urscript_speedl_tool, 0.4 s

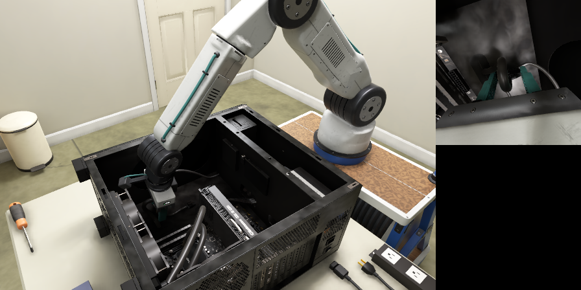R -172 661 590, -16 98 15, -44 -20 87, 50. Camera 721, 0 60 80, 100 1 0

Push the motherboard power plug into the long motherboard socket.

speedl(in_tool([-0.019, -0.018, -0.031, 0.06, -0.10, 0.51]), a=5)
rq_move(163)
